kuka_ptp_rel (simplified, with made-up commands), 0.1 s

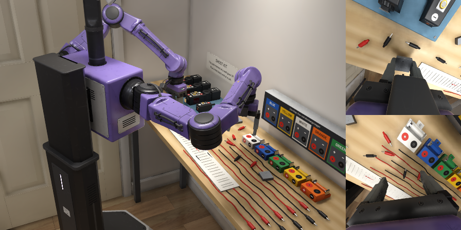R joints 84 106 106 121 55 121 -50, 346 -470 117, 0 0 -100, 42 -91 0, 88. L joints 136 -11 52 95 -19 -62 78, 392 -95 63, 1 -1 -100, -16 -99 0, 40. Torso joints 650. Base. Camera -723 -1062 823, 66 58 -48, 67 -75 1

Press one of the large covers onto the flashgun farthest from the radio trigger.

L: PTP_REL {A1 -0.64, A2 2.75, A3 -0.83, A4 -0.72, A5 -0.52, A6 -1.26, A7 -3.09}
L: GRIP(29.9)
